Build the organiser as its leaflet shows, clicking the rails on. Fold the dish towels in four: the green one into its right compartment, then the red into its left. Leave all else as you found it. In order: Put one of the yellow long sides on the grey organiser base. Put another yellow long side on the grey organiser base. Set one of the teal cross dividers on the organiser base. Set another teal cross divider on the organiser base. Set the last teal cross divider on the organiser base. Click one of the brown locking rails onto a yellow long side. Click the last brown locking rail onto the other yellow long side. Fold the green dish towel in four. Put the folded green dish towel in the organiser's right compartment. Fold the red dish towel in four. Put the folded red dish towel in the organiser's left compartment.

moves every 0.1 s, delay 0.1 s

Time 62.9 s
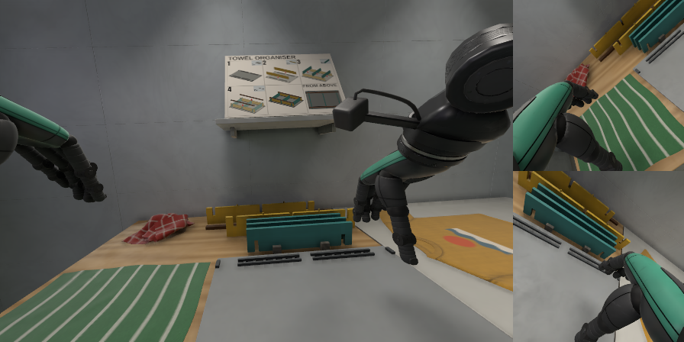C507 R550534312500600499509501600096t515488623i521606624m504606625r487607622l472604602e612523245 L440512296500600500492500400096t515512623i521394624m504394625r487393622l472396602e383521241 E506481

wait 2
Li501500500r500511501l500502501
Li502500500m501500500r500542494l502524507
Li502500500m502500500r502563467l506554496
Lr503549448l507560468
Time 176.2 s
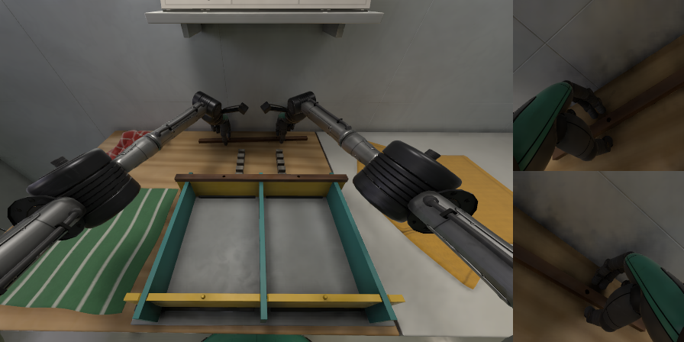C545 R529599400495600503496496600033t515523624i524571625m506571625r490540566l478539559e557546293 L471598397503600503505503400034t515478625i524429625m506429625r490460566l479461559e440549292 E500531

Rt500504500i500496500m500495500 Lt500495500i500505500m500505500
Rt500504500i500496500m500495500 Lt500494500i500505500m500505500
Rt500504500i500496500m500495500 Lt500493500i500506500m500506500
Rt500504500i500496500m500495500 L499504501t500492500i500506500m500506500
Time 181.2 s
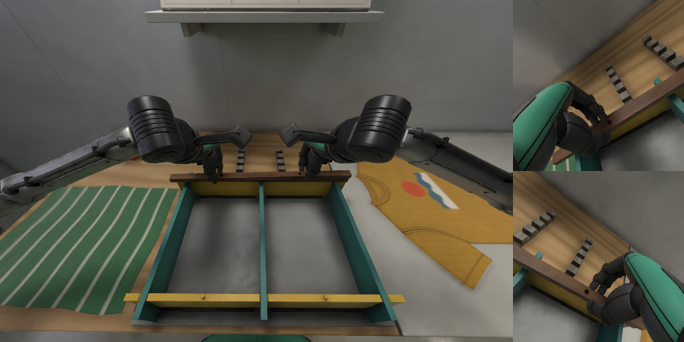C545 R535574324495600503500497600012t515532624i523560625m506560625r490543556l478542551e613552265 L477574324503600504500504400012t514471625i522443626m505444626r490457556l478458551e398551271 E500531

Lt501472489 B495500500
R501500500500501500500 B484499500
B470499499
B457499499
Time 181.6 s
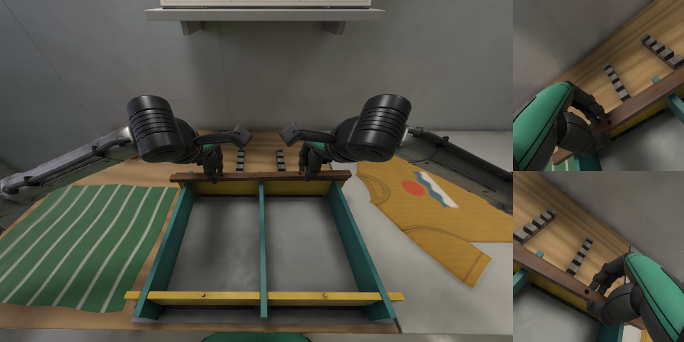C545 R535575323495600503500497600012t515532624i523560625m506560625r490543556l478542551e613551264 L477574323503600503500503400012t514471625i522443626m505444625r490457556l478458551e398550269 E500532

B447499499
L498499498 B440498499
B436498498
B435498498
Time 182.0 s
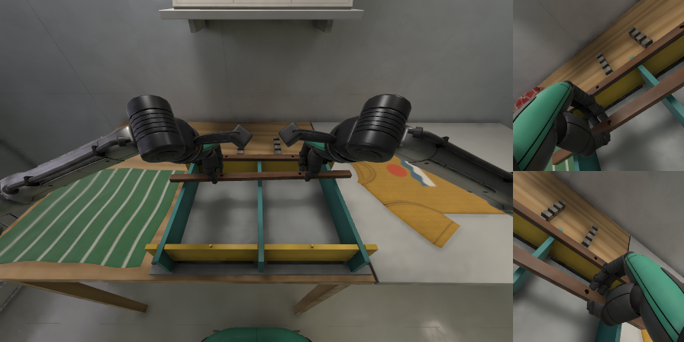C545 R535574324495600503501497600012t515532624i523560625m506560625r490543556l478542551e613552266 L477574324503600503500503400012t514471625i522443626m505444625r490457556l478458551e398551271 E500531

B438498499
B444498499
B452498499
B464499499
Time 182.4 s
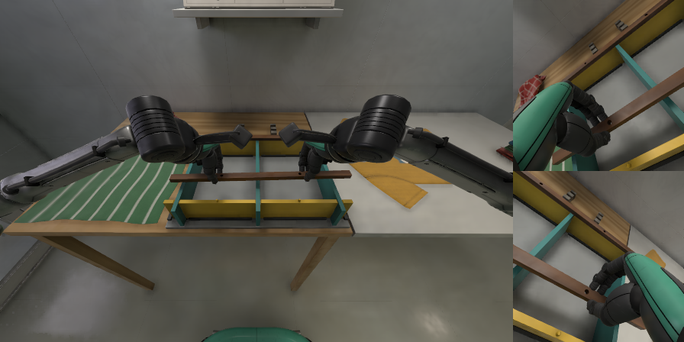C545 R535574324495600504501496600012t515532624i523560625m506560625r490543556l478542551e613552266 L477573324503600504500504400012t514471625i522443626m505444625r490457556l478458551e398551272 E500531

Rm499486493 B478499499
Lt500472490
hold
hold
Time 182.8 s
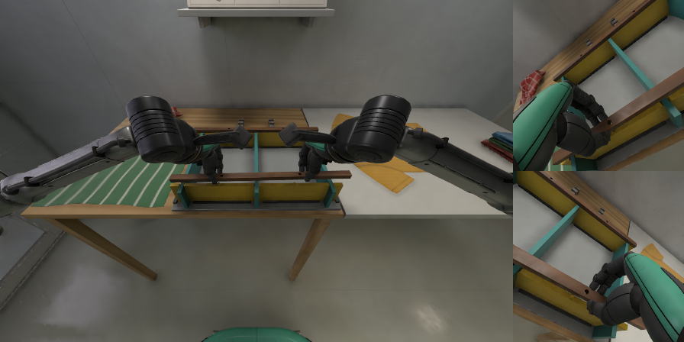C545 R535574324495600504501496600012t515532624i523560625m506560625r490543556l478542551e613552267 L477573324503600504500504400012t514471625i522443626m505444625r490457556l478458551e398551272 E500531

hold
hold
R495499493500499500500 L495499492
R491500489 L491500487500499500500
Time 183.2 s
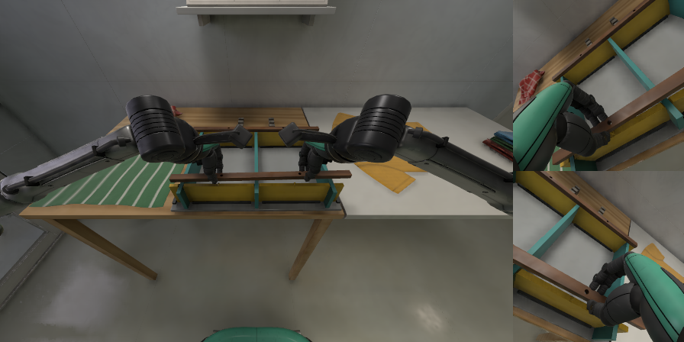C545 R535574324495600503501497600012t515532624i523560625m506560625r490543556l478542551e613552266 L477574324503600503500503400012t514471625i522443626m505444625r490457556l478458551e398551271 E500531

R492500491 L491500490
hold
hold
hold
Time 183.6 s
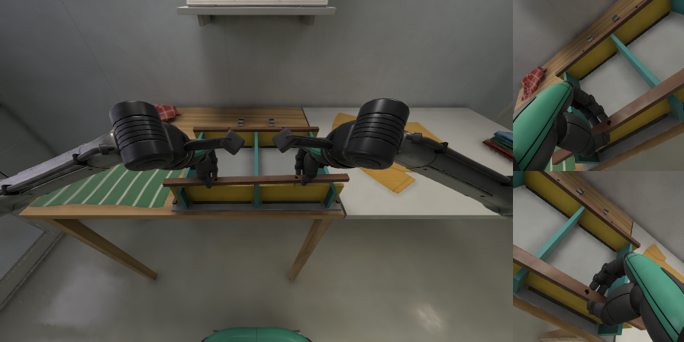C545 R532574320495600503500497600012t515532624i523560625m506560625r490543556l478542551e612552267 L475573320503600504501504400012t513471625i522444626m505444625r490457556l478458551e395550268 E500531

R501501501
R500502501 L500501502500501501500
R501504502500501501500 L500503503
R501505502500502501500 L500504504500501501500
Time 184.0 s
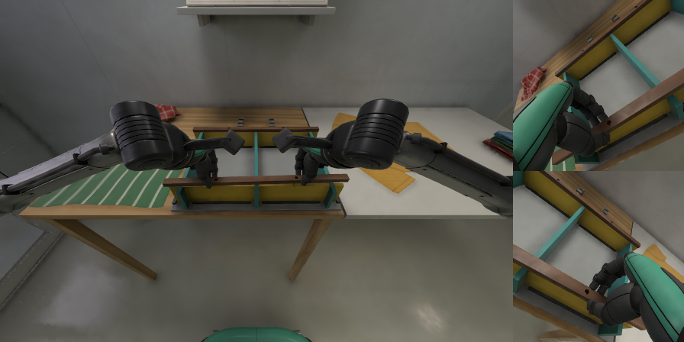C545 R532574321495600503500497600012t515532624i523560625m506560625r490543556l478542551e612553267 L475574321503600504500504400012t513471625i522444626m505444625r490457556l478458551e395550268 E500531

R501506502 L500504504
R500505502 L500505503500501500500
R500505501 L500505501
R500505500 L499505500
